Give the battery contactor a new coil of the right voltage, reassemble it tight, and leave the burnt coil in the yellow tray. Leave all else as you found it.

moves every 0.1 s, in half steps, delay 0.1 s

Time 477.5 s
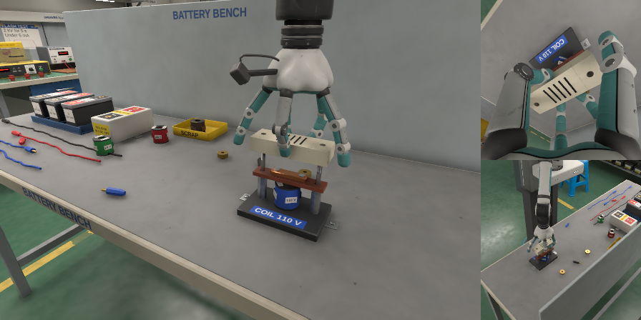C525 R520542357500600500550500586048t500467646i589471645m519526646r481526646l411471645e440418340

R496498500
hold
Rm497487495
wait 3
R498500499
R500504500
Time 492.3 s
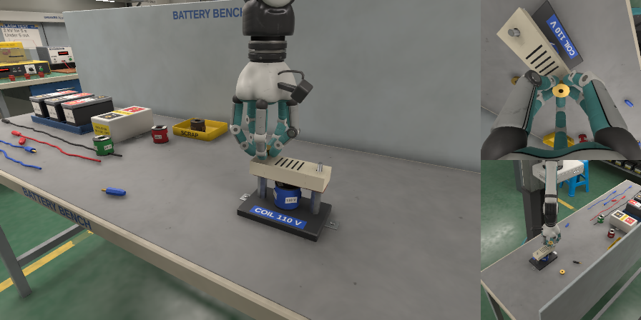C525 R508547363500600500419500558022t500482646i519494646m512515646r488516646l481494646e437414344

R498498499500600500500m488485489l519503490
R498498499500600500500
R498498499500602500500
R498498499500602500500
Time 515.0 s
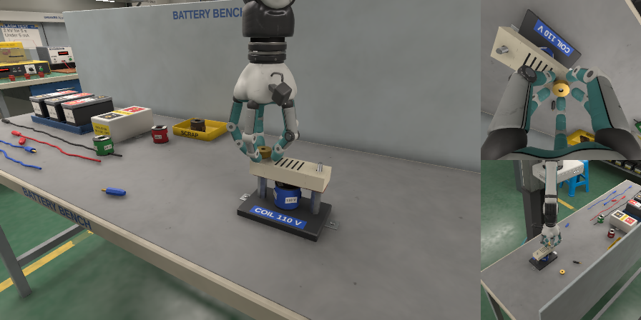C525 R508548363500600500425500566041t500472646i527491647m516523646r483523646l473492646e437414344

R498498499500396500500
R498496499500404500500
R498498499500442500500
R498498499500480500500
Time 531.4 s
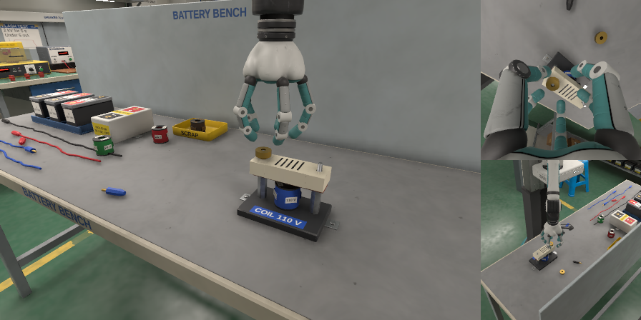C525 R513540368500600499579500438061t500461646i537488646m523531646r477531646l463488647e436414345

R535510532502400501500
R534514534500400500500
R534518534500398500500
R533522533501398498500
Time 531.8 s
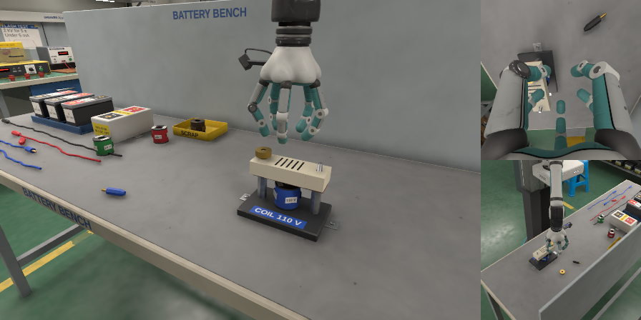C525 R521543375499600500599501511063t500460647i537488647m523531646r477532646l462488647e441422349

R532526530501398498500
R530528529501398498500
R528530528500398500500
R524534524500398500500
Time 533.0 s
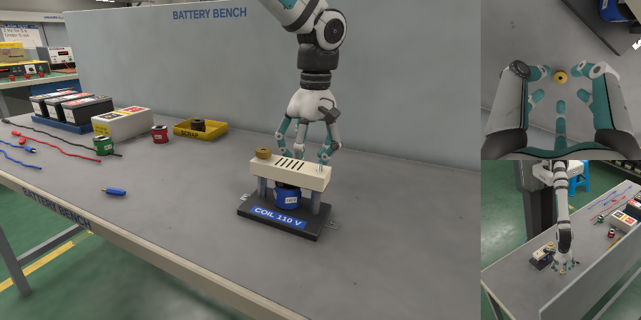C525 R535563388499600500430500571063t500460647i537488647m523531646r477532646l462488647e452450357

hold
hold
hold
hold
R498512499t500503500i498500500m499499500r501499500l502501500
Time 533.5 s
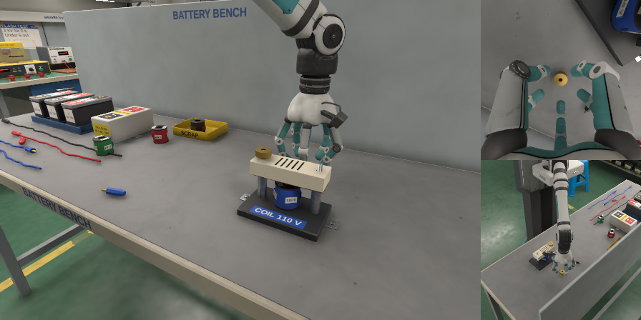C525 R535565388500600500423500564063t500460647i537488647m523531646r477532646l462488647e452451357

R500526500t500506500i495502500m497496500r503496500l505502500
R499530502t500509500i492503500m495493500r505493500l508503500
R497528501t500511500i490503500m493491500r506491500l510503500
R496522498t500511500i489503500m493491500r507491500l511503500
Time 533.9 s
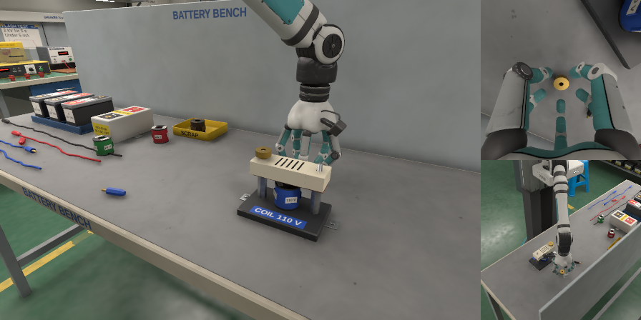C525 R535569388500600500423500564054t500466647i533489647m521528647r479529647l467489647e453455357

R496514498t500511500i488504500m493490500r507490500l511504500
R498506499t500506500i492502500m496494500r506491500l510503500
Rt500506500i495502500m497496500r503496500l505502500
Rt500502499i498501499m499499499r501499499l502501499
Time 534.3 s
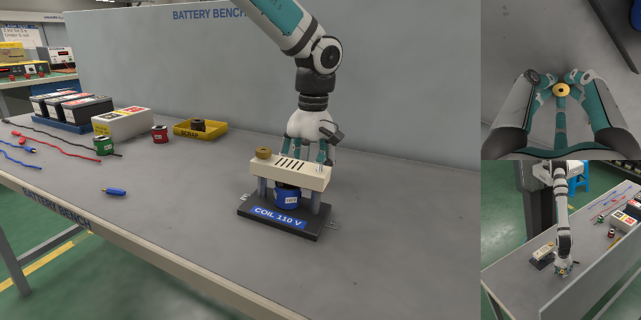C525 R535573388500600500423500564028t500479647i521493647m513518647r487518647l479493647e453457357

Rt500507496i490503495m494492495r506493495l508503495
Rt500512493i483505490m490486490r510486490l516505490
Rt500514492i480506488m488484489r512483488l519505489
Ri481507488m488484488r512483488
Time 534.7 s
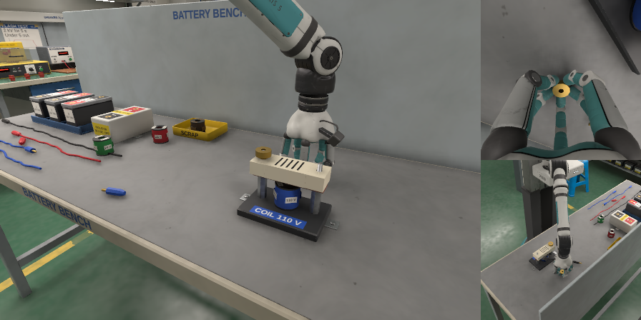C525 R535574388500600500423500564024t500481646i519493646m512516646r488517646l481495646e453458357

Rm488484489
R498494499r513484489l518505489
R498480499500498500500
R497462496500496500500
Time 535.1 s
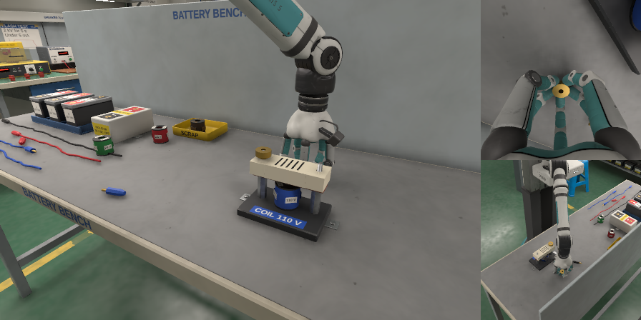C525 R535573388500600500423500564023t500481646i518493646m511516645r487516646l481494645e453457357

R496442487500488500500
R494426472500480500500
R491416452500474500500
R491416435500470500500
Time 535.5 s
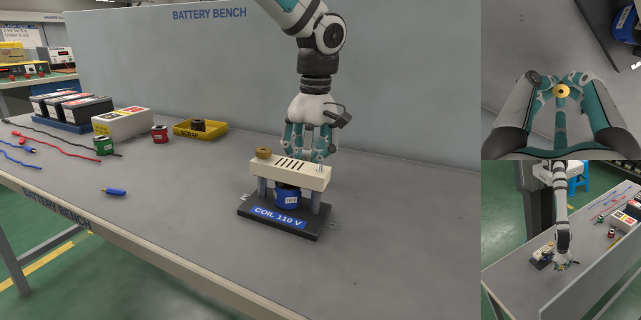C525 R535562385500600500418500557023t500481646i518493646m511516645r487516646l482494645e452447355

R489424425500468500500
R489432418499468502500
R487442412499466502500
R486452409500466500500
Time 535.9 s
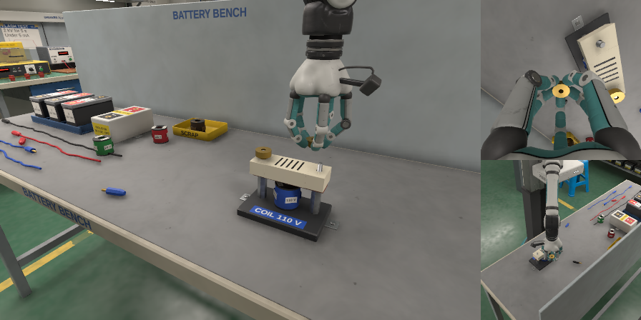C525 R533546369500600500407500536023t500481646i518493646m511516645r487516646l482494645e448431346

R488472419500470500500i482508489r514485489
R490492436499474502500
R492514462499482502500
R496522482498490499500
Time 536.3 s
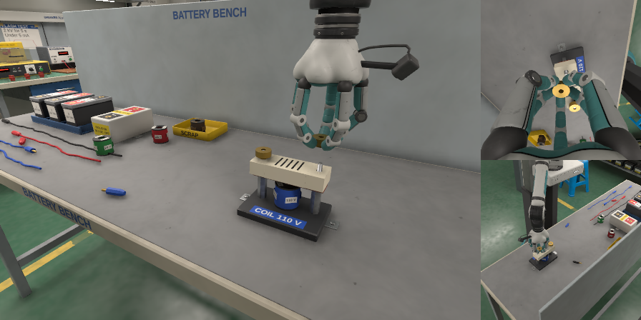C525 R530540352500600500401500513023t500482646i518493646m511516645r488516646l482495645e445423338

R497516494
R496504498
R497498501500500500500
hold
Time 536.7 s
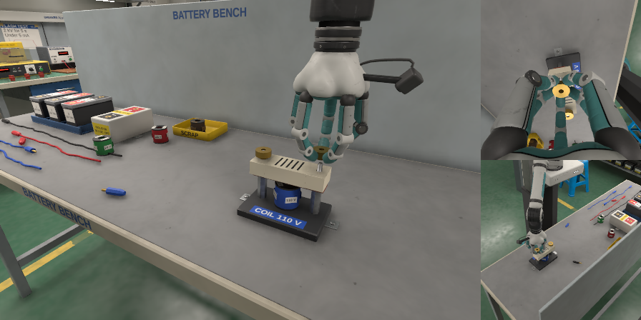C525 R530543350500600500400500508023t500482646i518493646m511516645r488516646l482495645e446424337

hold
Ri482509489l518504490
hold
R498500499
R498504499
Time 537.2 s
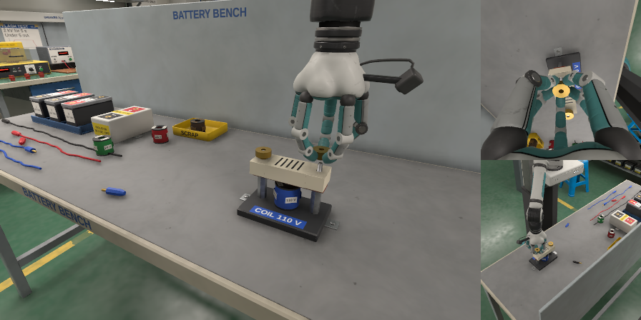C525 R530543350500600500400500508023t500482646i518494646m511516645r488516646l482495645e446425337

R498506499
R498506499
R498508499
R496508500
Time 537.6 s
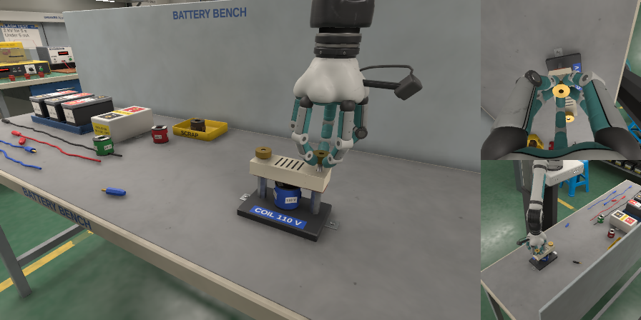C525 R530545350500600500400500508023t500482646i518494646m511516646r488516646l482494645e447426337

R496508500
R496506500
R498504499
hold
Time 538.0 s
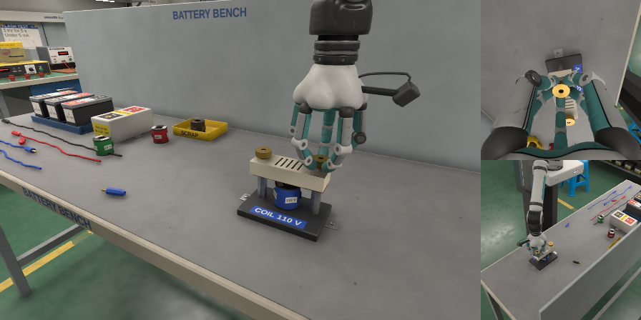C525 R531547350500600500400500508023t500481646i518494646m511516645r488516646l482494645e447427337

hold
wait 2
R496498500500516500500
R496498500500538500500
R496498500500566500500
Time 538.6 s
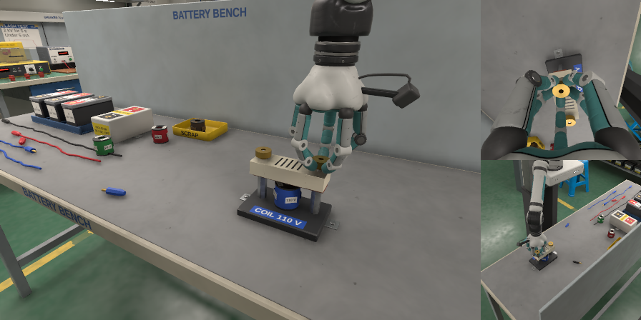C525 R531548350500600500401500513023t500481646i518494646m511516645r488516646l482494645e447427337

R496498500500588500500
R496498500500598500500i482510489
R496498500500600500500
R496496500500602500500
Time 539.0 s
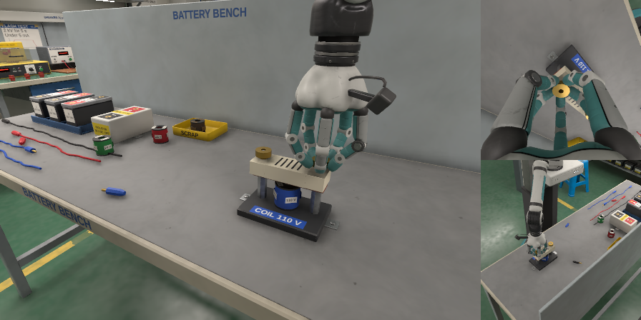C525 R531548350499600500426500568023t500481646i518494646m511516645r488516646l482494645e447427337

R496496500500602500500
R497498501500602500500
R497496501500600500500
R497496501500600500500
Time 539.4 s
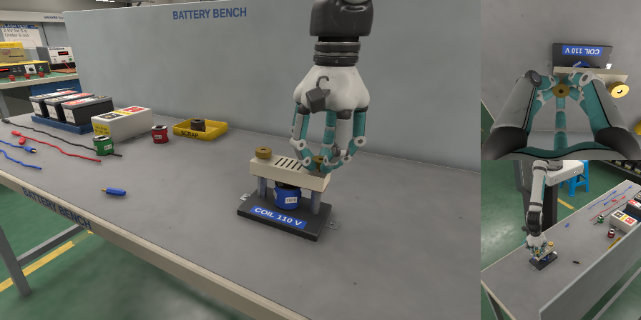C525 R530548350499600500495500600023t500481646i519494646m511516645r488516646l482494645e447427337

R497498501500602500500
R497496501498602499500t499513493r515485489
R497496501498600499500
R498496499501600498500
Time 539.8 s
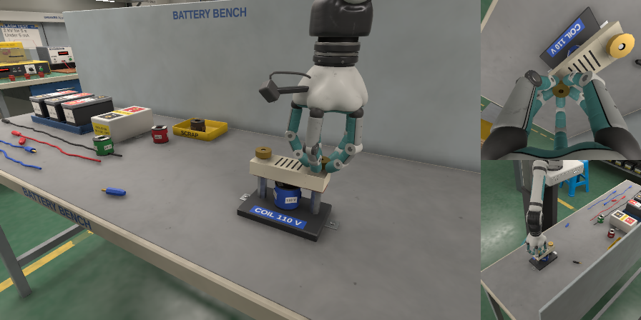C525 R530548350500600500566500575023t500481646i519494646m511516645r488516646l482494645e447427337

R498496499501602498500
R498496499500602500500
R498496499500600500500
R498496499500600500500
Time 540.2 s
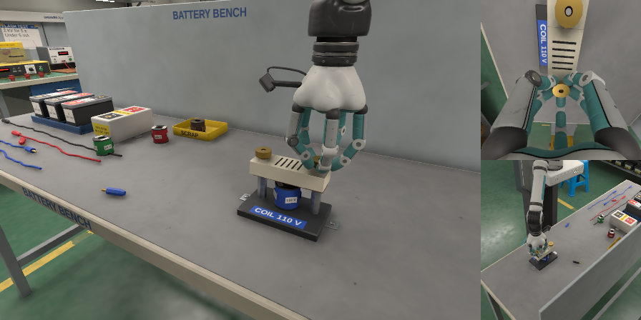C525 R530548350500600500600500508023t500481646i519494646m512516646r488516646l482495645e447427337

R498496499500602500500
R498496499500602500500
R498496499500602500500
R498496499500602500500
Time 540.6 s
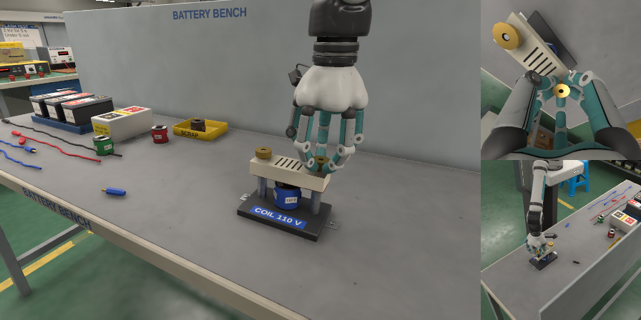C525 R530548350500600500577500436023t500481646i519494646m512516646r488516646l482495645e447427337

R498496499500600500500
R498496499498600499500t499513493i482511489r514485488l517503491
R498496499498602499500
R496496498500602500500
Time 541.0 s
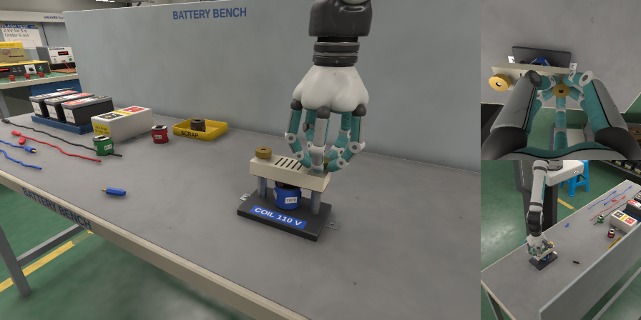C525 R530548350500600500511500401023t500481646i519494646m512516646r488516646l482494646e447427338

R496496498501600498500
R496496498500600500500
R496496498500602500500
R496496498500602500500
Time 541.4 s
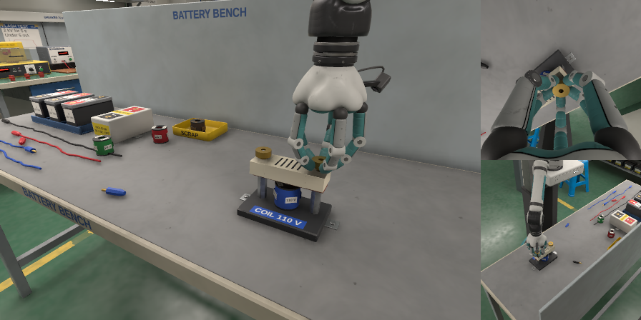C525 R531548350500600500438500421023t500481646i519494646m512516646r488516646l482494646e447427337

R496496498500574500500
R496496498500532500500
hold
hold
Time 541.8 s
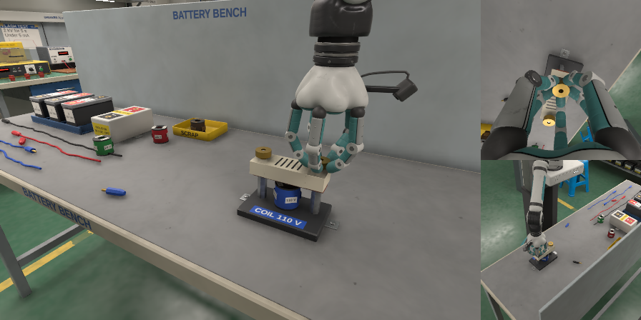C525 R531548350500600500407500463023t500481646i519494646m511516646r488516646l481494646e447427337

Rt500510495i487507492m491489493r511489492l512503494
R496496498500496500500t500503499i496502498m497497498r503497498l504501498
R496496498500494500500t500499500i501500500m501500500r500501500l499500500
R496496500500488500500m501500500
R496498500500464500500i501500500m501500500r500501500
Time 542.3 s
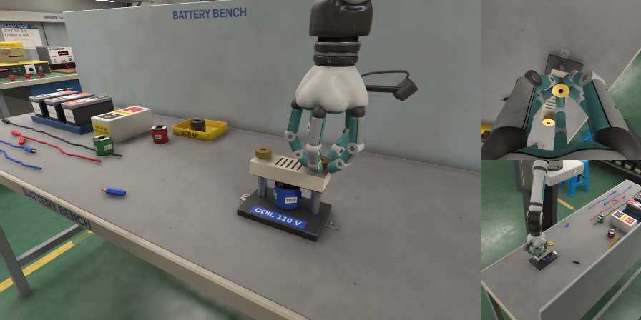C525 R531548350500600500408500462025t500480646i520493646m512517646r487517646l480494646e447427337

R497498501500434500500t500500499m501501499l500500499
R497498501500412500500t500497499i503499499m502503499r499503499l497499499
R497498501500402500500t500493500i506498500m504506500r497506500l493498500
R496496498500398500500t500492500m505506501r497505500
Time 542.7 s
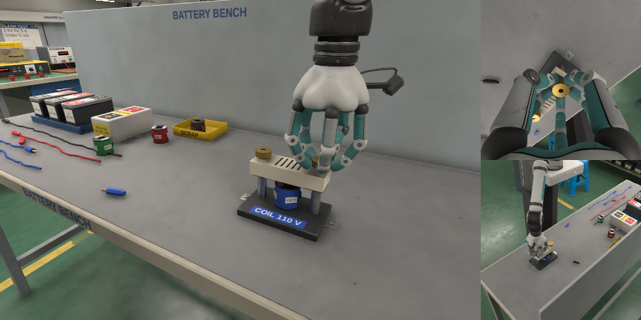C525 R531548350500600500433500425029t500478646i521493646m513518646r486518646l479493646e447427337

R496496498500398500500t500496501m503503501
R498498499500398500500
R497498501500398500500
R497498501500398500500i501500500
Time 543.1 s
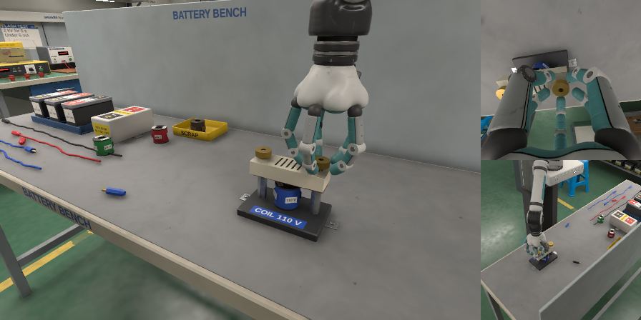C525 R530548350500600499505499400041t500471647i526491647m517523646r483523646l473492646e447427337

R498496499500396500500
R498496499502396501500
R498496499502398501500
R496498498500398500500
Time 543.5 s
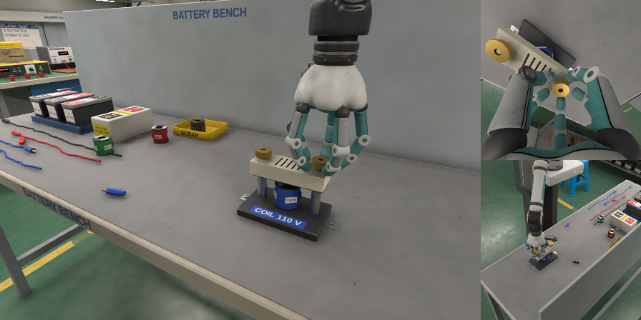C525 R531547350500600500574500433041t500472647i527491647m517523646r483523646l473492646e447427337

R496498500501398498500
R497498501501398498500
R498498499500398500500
R498498499500396500500
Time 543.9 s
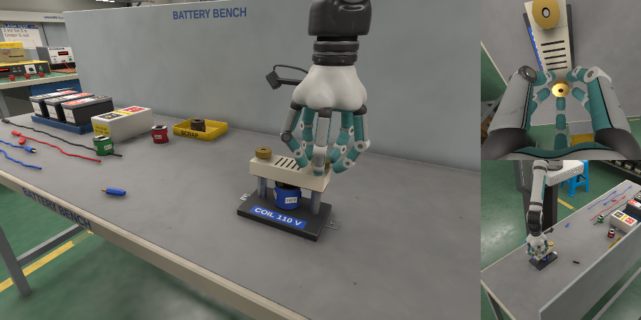C525 R530547350500600500600500505041t500472647i527491647m517523646r483523646l473492646e447427337

R498496499500396500500
R498496499500398500500
R496498500500398500500
R496498500500398500500
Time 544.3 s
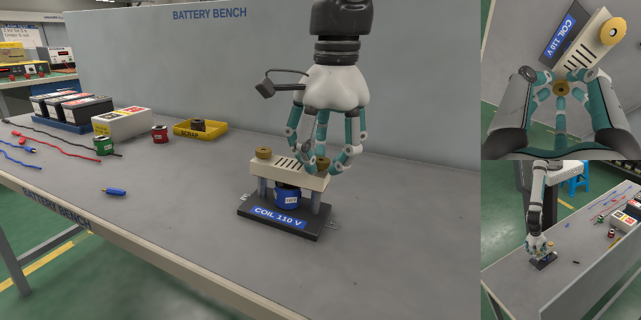C525 R531547350500600500567500574041t500472647i527491647m517523646r483523646l473492646e447427337

R497496501500398500500
R498496499500396500500
R498498499501396498500
R498498499501398498500
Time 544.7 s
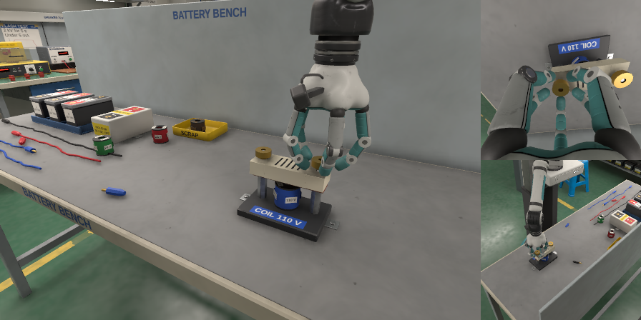C525 R530547350499600500494500600041t500472647i527491647m517523646r483523646l473492646e447427337

R496496500500398500500
R496496500500398500500
R498498499500398500500
R498498499501398498500
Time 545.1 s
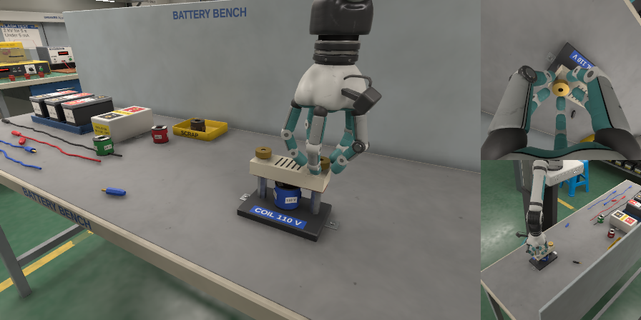C525 R530547350499600500426499567041t500472647i527491647m517523646r483523646l473492646e447427337

R497498501501404498500
R496496500500440500500
hold
R498498499
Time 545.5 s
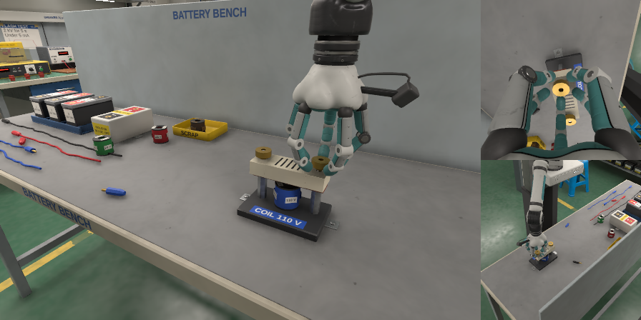C525 R530547350500600500400500508041t500472647i527491647m517523646r483523646l473492646e447427337

hold
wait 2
Rt500504500i497501500m498498500r502498500l503500500
R498496499500502500500t500506500i493502500m496495500r504495500l506501500
R498496499500504500500i490503500m494493500r506492500l509503500
